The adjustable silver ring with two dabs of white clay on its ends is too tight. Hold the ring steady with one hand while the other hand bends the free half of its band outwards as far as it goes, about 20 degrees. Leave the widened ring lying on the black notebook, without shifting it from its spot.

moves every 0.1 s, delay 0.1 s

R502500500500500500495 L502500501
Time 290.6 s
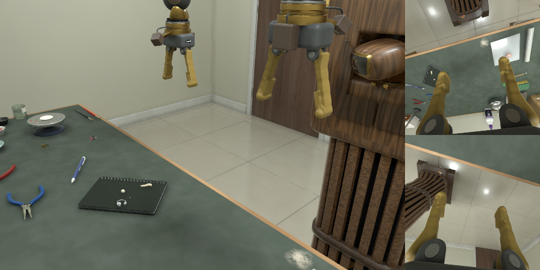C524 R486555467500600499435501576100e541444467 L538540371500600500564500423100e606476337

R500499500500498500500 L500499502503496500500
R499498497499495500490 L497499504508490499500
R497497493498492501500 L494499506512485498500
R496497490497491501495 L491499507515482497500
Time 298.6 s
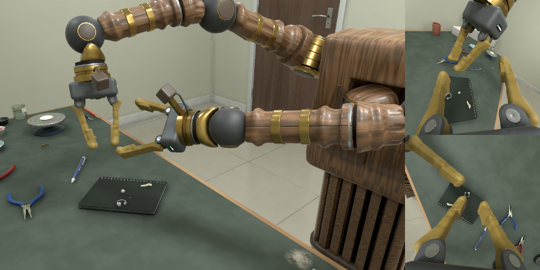C524 R451570395512595473403506478026e513506449 L464562400410517541523439576100e585537353

R506521504e494547490 L503519502e497532507
R506522503e495548490 L503520501e496534507
R506523503e495548490 L502520501e497533508
R506521503e495548490 L502519501e497532507
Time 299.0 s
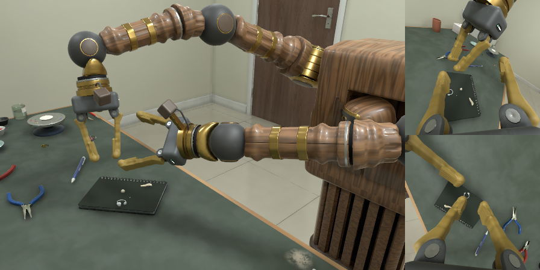C524 R451577395512595473403506478026e513513449 L464569400410517541523439576100e585544353

R506522503e495548490 L502520501e497533508
R506521504e495548490 L503519502e497532507
R506523504e495549490 L503521502e497534507
R505524503e495551491 L503522502e496536506
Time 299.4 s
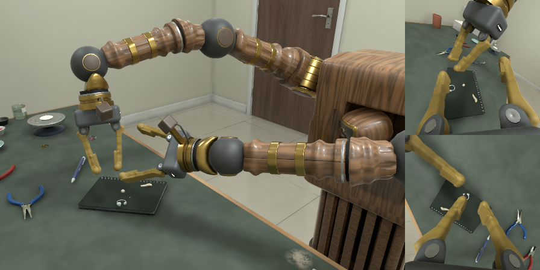C524 R451584395512595473403506478026e513521449 L464576400410517541523439576100e585551353

R505524503e494550491 L503523501e497535507
R505523503e494548491 L502521501e497534507
R506521504e495545491 L502519501e497531507
R506516503e495545490 L503514502e497528507
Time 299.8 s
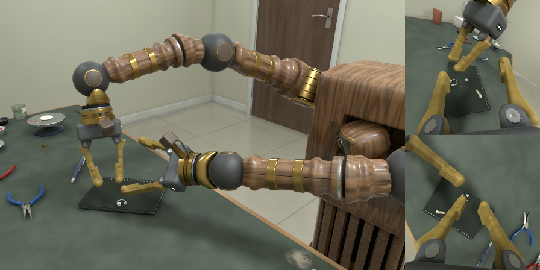C524 R451592395512595473403506478026e513529449 L464584400410517541523439576100e585559353

R506510503e496540490 L503508502e497521507
R505504503500500501500e495534490 Le497516506
hold
hold
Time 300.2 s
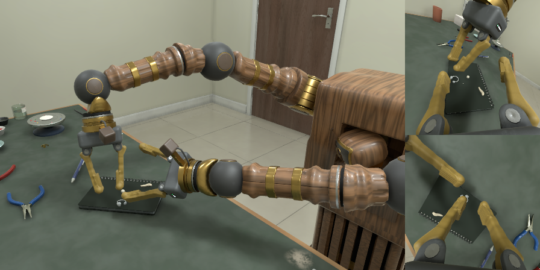C524 R451595395512596473403506478026e513535448 L464587400410517541523439576100e585563353

hold
R508502504500500500481 L501501500500499500500
R510505505499500500474 L500502501
R511509505 L499503501
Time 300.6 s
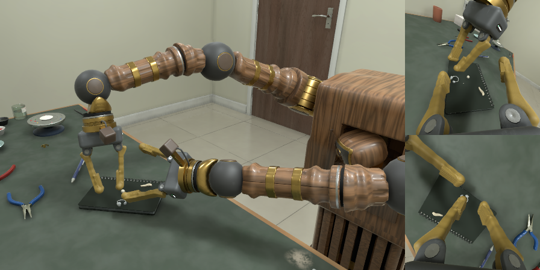C524 R452595395512596473403506478021e514535449 L463587400410517541523439576100e585563353

R510512505499500501500 L499503503
R508514504 L499504503499500500500
R506513503 L498504502
R504512503 L498505503
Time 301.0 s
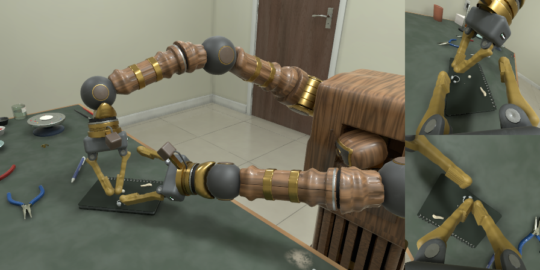C524 R453599396512595472403505477000e514531450 L462589400410517540522439576100e584565354

R503510502 L497506502
R503508502 L497506503
R503506502 L498505503
R503506501 L499504504
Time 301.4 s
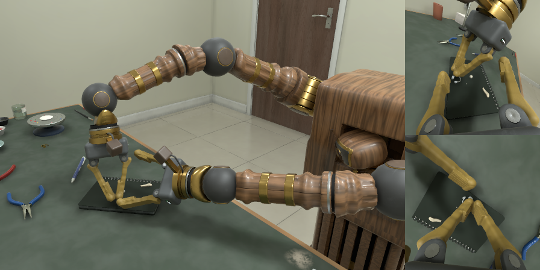C524 R453602396512595472403505477000e514532450 L460591401410517540522439576100e583568357

R503507501 L499503504
R503509500 L500501505
R503510500 L500500504500499500500e497517515
hold
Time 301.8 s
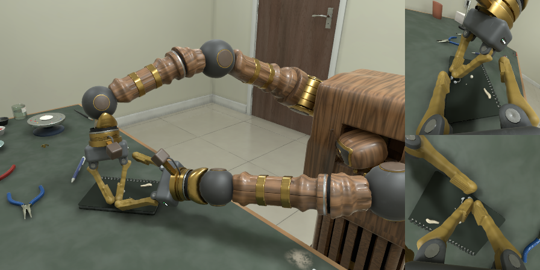C524 R453604396511595472403505477000e513533450 L459593402410517540523440576100e582570359

L502499501
hold
hold
R505509501
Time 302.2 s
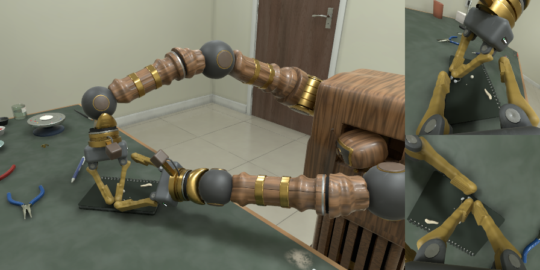C524 R453604396511595472403505477000e513534450 L458594401410518539522439577100e582571361

hold
L504496503
L503497505
R504509501 L502497507
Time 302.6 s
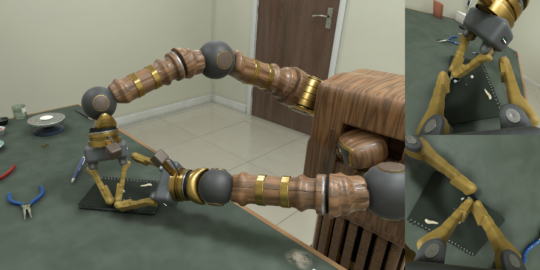C524 R453604395511595471403505477000e513534450 L458594402410518539522439577100e582571361

L502497508
L503497508
L504497508
L505497509
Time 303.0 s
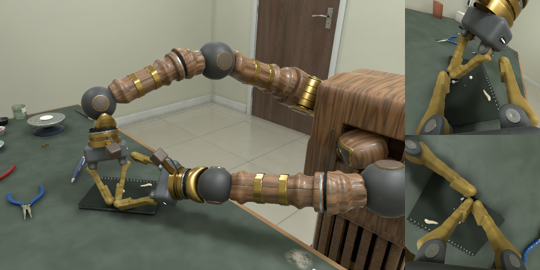C524 R452604395511595472403505477000e513535450 L458594403410518539521440577100e581571362

L507497510
L508497511
L509497511
L509497510
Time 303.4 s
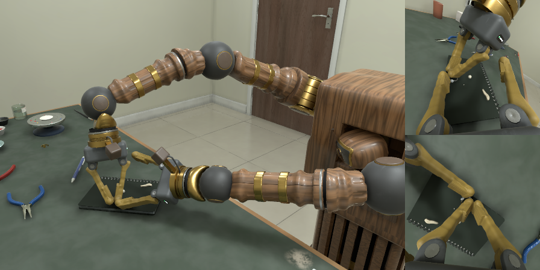C524 R452604395511595472403505477000e513535450 L459594403409518538521440578100e581569362

L509497510
L508497510
L508497510
L507497509
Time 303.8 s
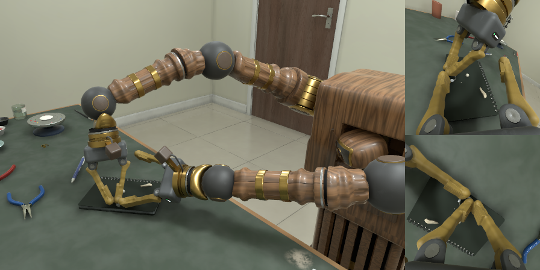C524 R452604395511595472403505477000e513535450 L460594405409518539521440577100e582568361

L507497510
L506497510
hold
hold
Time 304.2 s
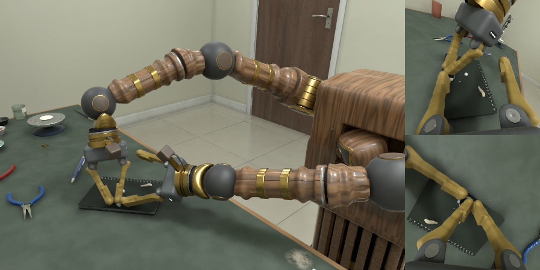C524 R452604395511595472403505477000e513535450 L461594405409518538521440577100e582566360

R505509501
hold
hold
hold
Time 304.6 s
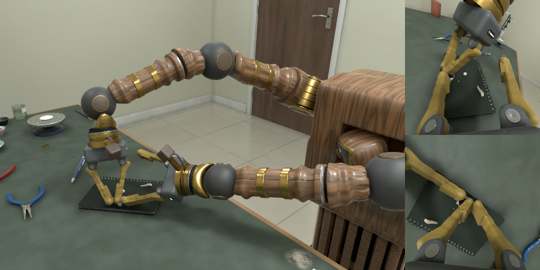C524 R452604395511595472403505477000e513535450 L461594406410518539521440577100e582566360

hold
L505496500
R505508501 L506495497
R505502502 L509491495
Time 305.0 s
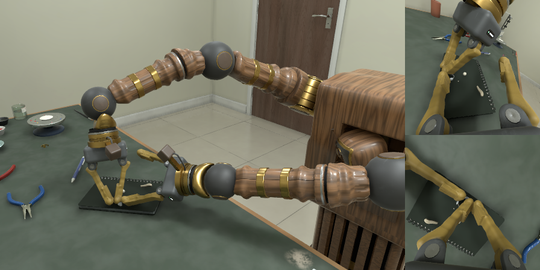C524 R452604395511595472403505477000e513535450 L461593406410518539521440577100e582566360

R505496503 L512486494
R505492503 L516481495
R505486504500501500512 L519477495e507482486
R503479505500504501500 L521475494e509479485
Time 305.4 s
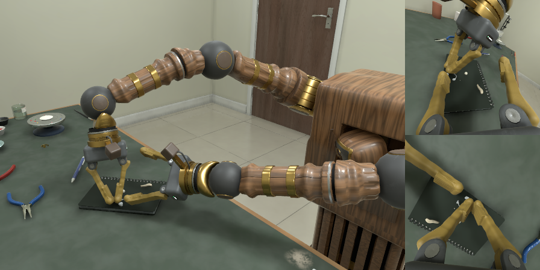C524 R453603396512595472403505477000e513534450 L464590403410518539521439577100e583562356

R501473508500508501538 L522474493e510476486
R500468514500511500500 L521475493e510480487
R500464519500512500540 L520477494e510484488
R500466521500513500531 L517480496e508490490
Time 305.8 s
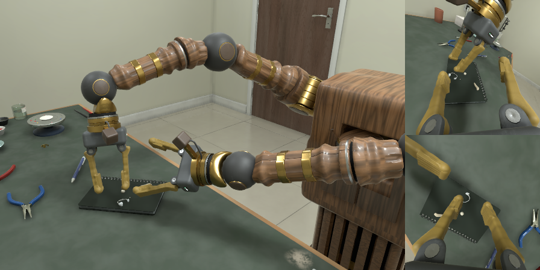C524 R452595398509595472401505486045e515529451 L470583400410518539521440577100e587550352

R500471519500512500500 L515484497
R502481514500509500500 L511488499
hold
R503497504
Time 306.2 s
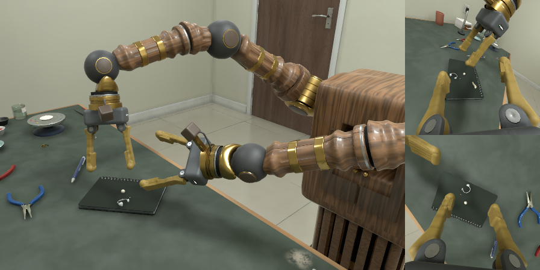C524 R451586403506595471400505498070e517523456 L474578398410518539521440577100e591542350

hold
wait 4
L503498504
hold
hold
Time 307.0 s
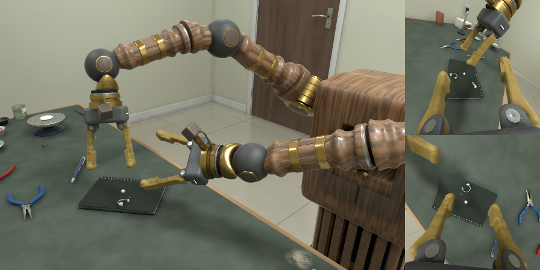C524 R451586403505595471400505498070e518522456 L474578398410518539521439577100e591541350

hold
hold
hold
hold
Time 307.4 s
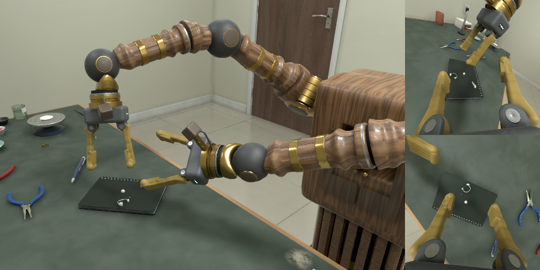C524 R451586403505595471400505498070e518522456 L474578398410518539521440577100e591541350

hold
hold
hold
hold
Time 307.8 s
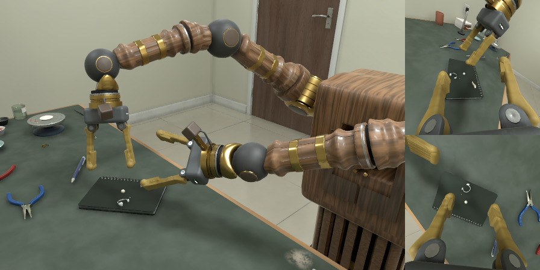C524 R451586403505595471400505498070e518522456 L474578398410518539521440577100e591541350

done
